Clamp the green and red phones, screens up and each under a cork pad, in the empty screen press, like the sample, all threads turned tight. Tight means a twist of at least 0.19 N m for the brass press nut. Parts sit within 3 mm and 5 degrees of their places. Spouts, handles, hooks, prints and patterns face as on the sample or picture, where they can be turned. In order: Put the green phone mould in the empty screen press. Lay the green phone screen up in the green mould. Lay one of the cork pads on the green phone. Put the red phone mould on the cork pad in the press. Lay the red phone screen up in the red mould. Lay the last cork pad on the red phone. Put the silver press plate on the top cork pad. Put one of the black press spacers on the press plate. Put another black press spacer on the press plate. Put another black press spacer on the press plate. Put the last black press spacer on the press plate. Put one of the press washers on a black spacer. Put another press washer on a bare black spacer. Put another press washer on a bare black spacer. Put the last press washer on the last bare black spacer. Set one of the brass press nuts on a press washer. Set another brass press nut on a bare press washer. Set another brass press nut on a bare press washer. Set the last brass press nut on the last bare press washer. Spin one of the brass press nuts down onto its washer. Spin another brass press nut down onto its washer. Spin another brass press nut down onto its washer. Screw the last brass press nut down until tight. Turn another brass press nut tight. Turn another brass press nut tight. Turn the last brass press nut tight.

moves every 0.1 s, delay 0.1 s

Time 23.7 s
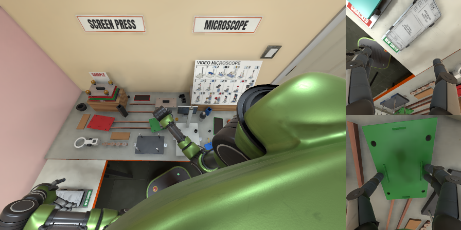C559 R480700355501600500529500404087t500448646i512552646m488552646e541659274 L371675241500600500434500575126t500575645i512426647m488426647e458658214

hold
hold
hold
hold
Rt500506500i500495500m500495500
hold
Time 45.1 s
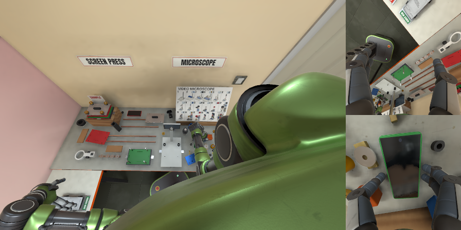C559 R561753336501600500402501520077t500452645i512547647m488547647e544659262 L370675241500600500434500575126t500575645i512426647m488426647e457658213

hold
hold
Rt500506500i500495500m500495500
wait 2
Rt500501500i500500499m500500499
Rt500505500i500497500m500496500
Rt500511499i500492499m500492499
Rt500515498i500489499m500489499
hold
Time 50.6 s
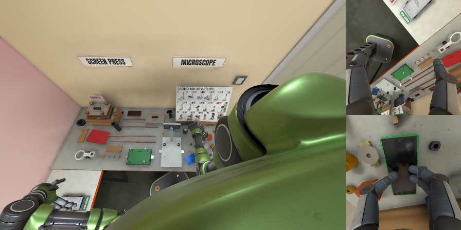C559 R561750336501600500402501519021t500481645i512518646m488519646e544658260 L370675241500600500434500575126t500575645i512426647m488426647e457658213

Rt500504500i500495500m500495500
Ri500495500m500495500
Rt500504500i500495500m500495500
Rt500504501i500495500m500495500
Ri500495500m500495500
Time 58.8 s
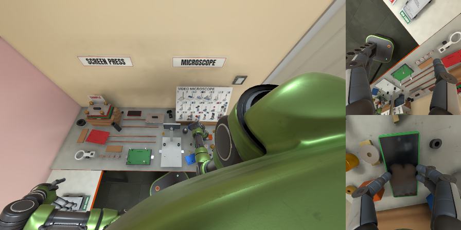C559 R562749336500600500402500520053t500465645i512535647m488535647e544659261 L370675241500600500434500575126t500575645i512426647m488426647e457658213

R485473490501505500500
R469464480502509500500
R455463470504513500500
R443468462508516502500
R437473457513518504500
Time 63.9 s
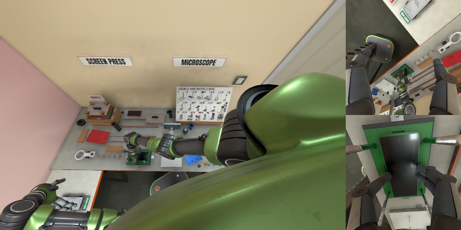C559 R431747301500600501501499600053t500465645i512535647m488535647e498644289 L371675241500600500434500575126t500575645i512426647m488426647e458658213

hold
Rt500511498i500490498m500491498
Rt500505499i500496499m500496499
Rt500497500i500502499m500502499
R502498500t500494501i500505500m500505500
R502494500t500493500i500506500m500506500
R502489500t500495500
R501482499i500502500m500502500
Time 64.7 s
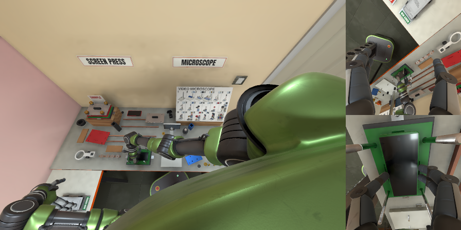C559 R431746301500600501501499600063t500459646i512540647m488540647e499644289 L371675241500600500434500575126t500575645i512426647m488426647e458658213

R501474499
R501468499
R502464500
R502463500
R502465500
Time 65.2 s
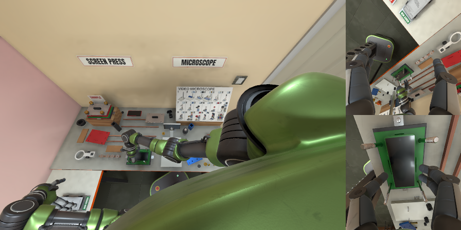C559 R431734301500600501501499600066t500458645i512541647m488541647e506649285 L371675241500600500434500575126t500575645i512426647m488426647e458658213

R502475499
R501485499
hold
hold
R501499500
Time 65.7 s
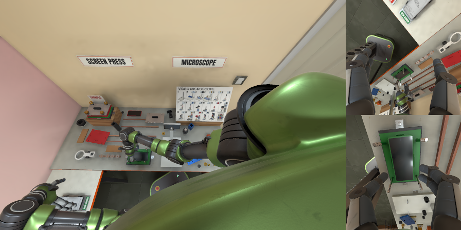C559 R431728301500600501501499600066t500458645i512541647m488541647e508650285 L371675241500600500434500575126t500575645i512426647m488426647e458658213

hold
R502499502501499501500 L502501501t500496500i500504500m500504500
R501498515503497505500 L503509511500502500500t500488500i500512500m500512500
R500496531505494510500 L503521524500504500500t500488500i500512500m500512500
R501493550509490516500 L504534539500508500500t500489500i500511500m500511500
R504489565513487520500 L505544551500511500500t500489500i500511500m500511500
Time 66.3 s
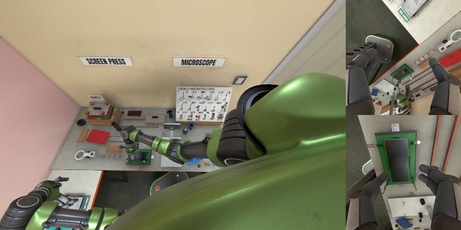C559 R431727306494600504498496600066t500458645i512541647m488541647e509650285 L371679245501600500436500577109t500564646i512438647m488438647e458658213

R509485573516484522500 L505551558500514500500t500489500i500511500m500511500
R514482577518482522500 L506554562501516501500t500489500i500511500m500511500
R519478577520480521500 L506556563501518501500t500489500i500511500m500511500
R525476575522479519500 L506556563501519501500t500489500i500511500m500511500
R531473572524479517500 L506556563501520500500t500494500i500505500m500505500
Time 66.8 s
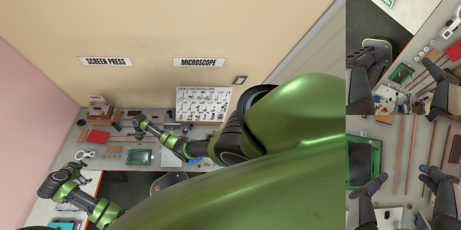C559 R435720338461589521478468592066t500458645i512541647m488541647e520653288 L372701270500600499455501589074t500546646i512455647m488455647e454659212

R538472568525478514500 L505556564501520500500t500492499i500506499m500506499
R544470563526477511500 L505556564501520500500t500498500i500503500m500503500
R551469558526476508500 L505556564501520501500t500492499i500506499m500506499
R557469552526476505500 L505555564501520501500t500480496i500516498m500516498
R563469547526475502500 L505555563501519500500t500494500i500504500m500504500
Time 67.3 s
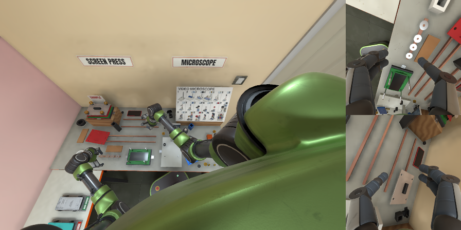C559 R451708363439572533460436566066t500458645i512541647m488541647e531656287 L374723295500600499480501598053t500534645i512464646m488464646e442658221

R568471539526475498500 L505554561501516500500t500505501i500498501m500498501
R572472533526475495500 L504553556502514500500
R576475525524475492500 L503547545502511500500
R578476519523476490500 L502539532501508500500
R580479511520477487500 L502525518
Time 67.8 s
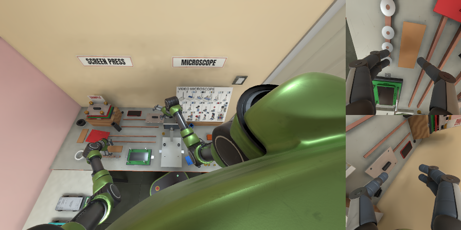C559 R479697376431565533440424525066t500458645i512541647m488541647e539658282 L375744315501600499499501600059t500539646i512463647m488463647e428654237

R581481505518478484500 L501513508
R582482499516478482500
R582484494514479481500
R582485489512480480500
R581487485509481478500
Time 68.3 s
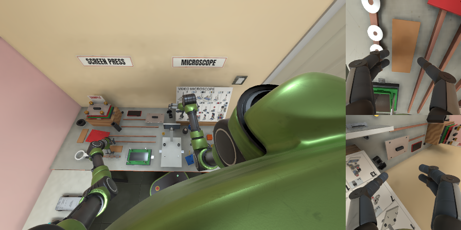C559 R510691376438573528423438489066t500458645i512541647m488541647e544659275 L375747317501600500501500600059t500539646i512463647m488463647e425652241

R580487481507482477500
R578487477504484477500
R577487473502485477500
R576487469500486477500
R574486466499486476500
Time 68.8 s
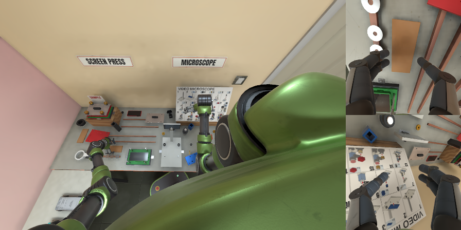C559 R539687369454586522413461469066t500458645i512541647m488541647e545659270 L375747317501600500501500600059t500539646i512463647m488463647e425652241

R572485462497487476500
R569483459495488476500
R567483456493489477500
R563481455491490478500
R558482456491491480500
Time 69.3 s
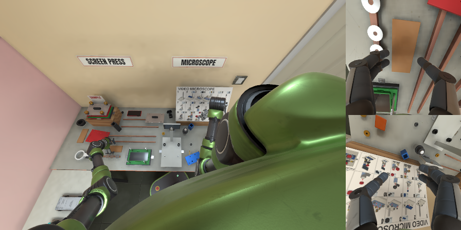C559 R569680352483598510412489455066t500458645i512541647m488541647e543659262 L375747317501600500501500600059t500539646i512463647m488463647e425652241

R548483461491492483500
R537486467492494486500
R524491478
hold
R505498495
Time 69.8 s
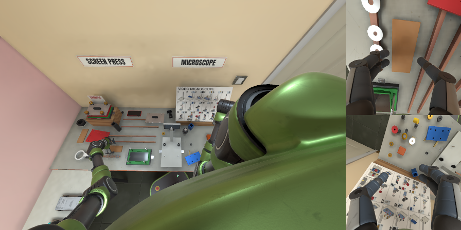C559 R583676341499600501414499449066t500458645i512541647m488541647e541658259 L375747317501600500501500600059t500539646i512463647m488463647e425652241

hold
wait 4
R499499499
hold
hold
R500500499
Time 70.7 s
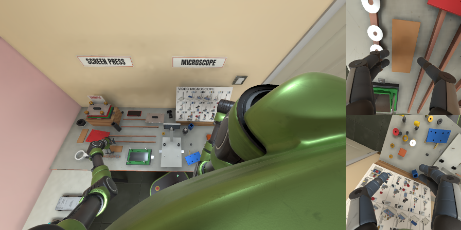C559 R584675340500600500414500448066t500458645i512541647m488541647e541658259 L375747317500600500501500600059t500539646i512463647m488463647e425652241

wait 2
L500500499
L500502499
L499503499501500501500
L499504499
L498504498
L498504498
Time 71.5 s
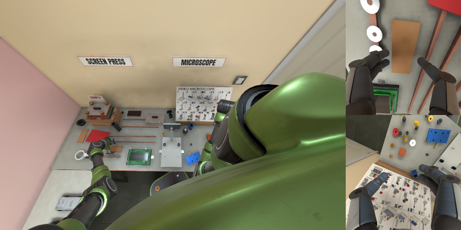C559 R584675340500600500414500448066t500458645i512541647m488541647e541658259 L375748317500600500501500600059t500539646i512463647m488463647e425652242

L498504498500501500500
L499505499
L500506499
L500507499
L500507499
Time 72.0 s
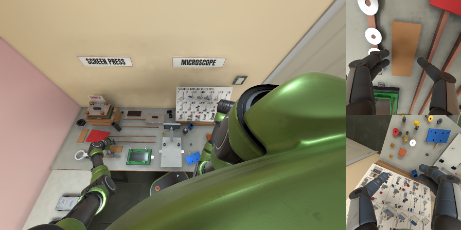C559 R584675340500600500414500448066t500458645i512541647m488541647e541658259 L374751317500600500501500600059t500539646i512463647m488463647e423651243

L500507499
L501506499
hold
hold
hold
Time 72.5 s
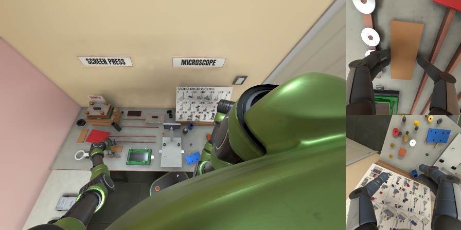C559 R584675340500600500414500448066t500458645i512541647m488541647e541658259 L374753317500600500501500600059t500539646i512463647m488463647e422650245

hold
hold
hold
L500499500
L499499500
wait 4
Lt500495500i500505500m500505500
hold
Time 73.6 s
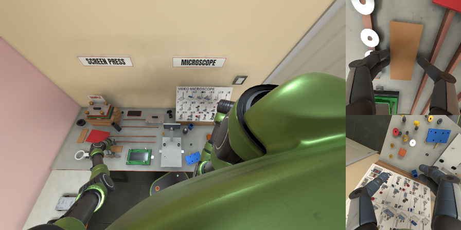C559 R584675340500600500414500448066t500458645i512541647m488541647e541658259 L374753317500600500501500600059t500539646i512463647m488463647e422650245

Lt500495500i500505500m500505500
Lt500499500i500501500m500501500
Lt500496499i500503499m500503499
Lt500491498i500506499m500506499
Lt500489497i500508498m500508498
Lt500495499i500504499m500504499
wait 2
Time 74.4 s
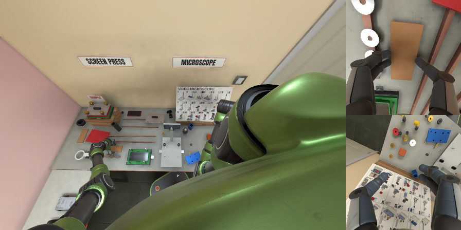C559 R584675340500600500414500448066t500458645i512541647m488541647e541658259 L374753317500600500501500600050t500534645i512466646m488466646e422650245

L501499499
L501498499
hold
hold
L500499499t500495500i500505500m500505500
hold
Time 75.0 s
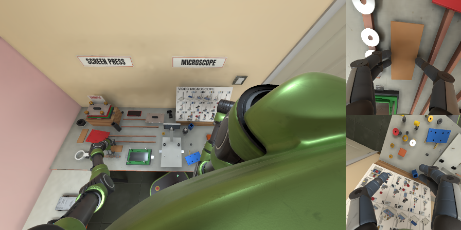C559 R584675340500600500414500448066t500458645i512541647m488541647e541658259 L374753317500600500501500600049t500534645i512467646m488467646e422650244

hold
Lt500495499i500505499m500505499
hold
hold
hold
Lt500496500i500504500m500504500
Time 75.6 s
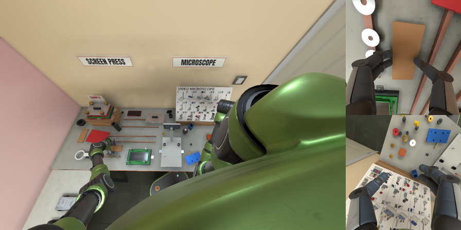C559 R584675340500600500414500448066t500458645i512541647m488541647e541658259 L374752317500600501501499600044t500530644i512470646m488469646e422650245

hold
L501500499
Li500505499m500505499
Lt500495499
L501499499
hold
L501498499
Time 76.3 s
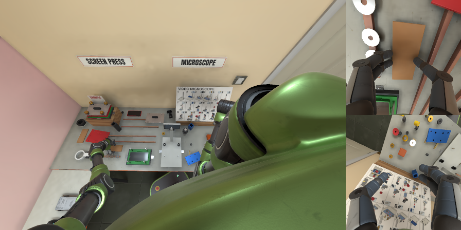C559 R584675340500600500414500448066t500458645i512541647m488541647e541658259 L374752317500600500501500600043t500530645i512470646m488470646e422650244

L500497499t500493499i500506499m500506499
L500496499
L500495499t500491498i500507499m500507499
L501493499
L501492499t500489497i500508498m500508498
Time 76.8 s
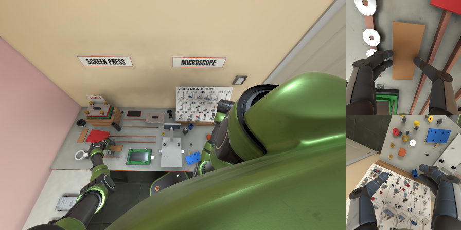C559 R584675340500600500414500448066t500458645i512541647m488541647e541658259 L374751317500600500501500600043t500530645i512471646m488470646e423651243

hold
L500496499
hold
hold
hold
L502483499
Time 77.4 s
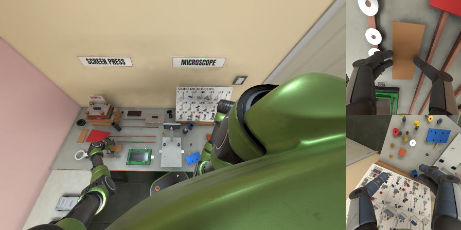C559 R584675340500600500414500448066t500458645i512541647m488541647e541658259 L374750317500600500501500600042t500530645i512471646m488471646e424651243

L505466498
L514446495501500500500
L526436490
L543437484502500500500
L558445480502500500500
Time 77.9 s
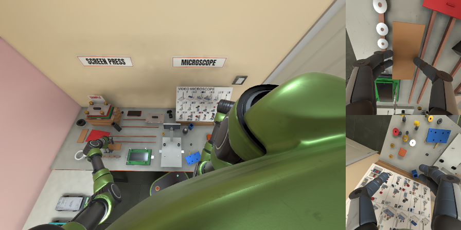C559 R584675340500600500414500448066t500458645i512541647m488541647e541658259 L380732315500600502501498600042t500530645i512471646m488471646e434656232

L570460476502500499500
L578473474502500499500
L582487472502501499500
L583497472502501499500
L582507472502501499500
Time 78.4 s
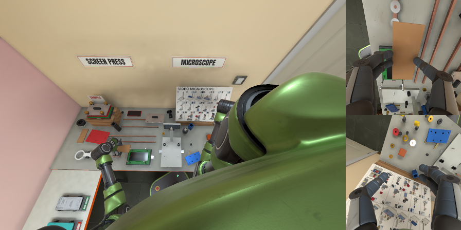C559 R584675340500600500414500448066t500458645i512541647m488541647e540658259 L406721307500600504502496600042t500530645i512471646m488471646e448659215

L577517474
L559536480
L537552487501500499500
L517557493
L506551496
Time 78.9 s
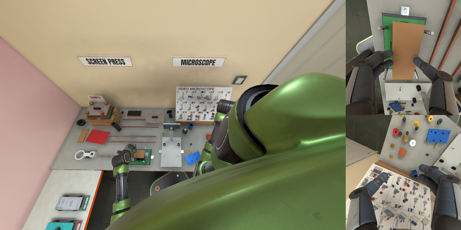C559 R583675340500600500414500448066t500458645i512541647m488541647e540658260 L430735300500600506502494600042t500530645i512471646m488471646e452657199

L502534498
hold
hold
L500501499
hold
